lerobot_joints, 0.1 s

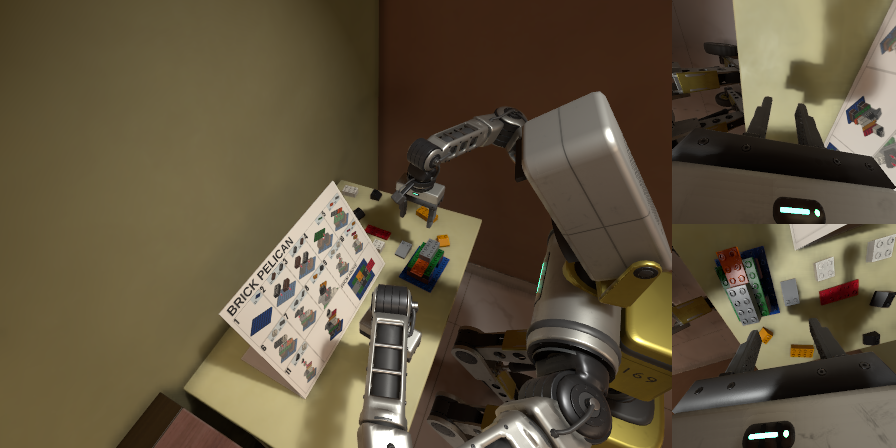R joints 100 44 -86 109 -80 98 -19, 408 -162 138, 0 0 -100, 100 -9 0, 67. L joints 110 58 -101 130 -78 88 -26, 330 200 99, 0 0 -100, 99 -10 0, 33. Torso joints 246. Base. Camera 222 495 851, 38 -56 -73, -87 -49 -8
{"right_j1.pos": 100.0, "right_j2.pos": 43.9, "right_j3.pos": -85.6, "right_j4.pos": 108.9, "right_j5.pos": -79.6, "right_j6.pos": 98.3, "right_j7.pos": -18.8, "right_grip.pos": 61, "left_j1.pos": 109.6, "left_j2.pos": 58.1, "left_j3.pos": -101.3, "left_j4.pos": 129.6, "left_j5.pos": -78.5, "left_j6.pos": 87.7, "left_j7.pos": -25.6, "left_grip.pos": 30, "t1.pos": 246.1, "forward.pos": 0.0, "left.pos": 0.0, "turn_left.pos": 0.0}

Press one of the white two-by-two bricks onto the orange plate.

{"right_j1.pos": 100.0, "right_j2.pos": 43.9, "right_j3.pos": -85.6, "right_j4.pos": 108.9, "right_j5.pos": -79.5, "right_j6.pos": 98.4, "right_j7.pos": -18.8, "right_grip.pos": 61, "left_j1.pos": 109.6, "left_j2.pos": 58.1, "left_j3.pos": -101.3, "left_j4.pos": 129.6, "left_j5.pos": -78.4, "left_j6.pos": 87.7, "left_j7.pos": -25.6, "left_grip.pos": 30, "t1.pos": 246.1, "forward.pos": 43.4, "left.pos": 0.0, "turn_left.pos": 0.0}
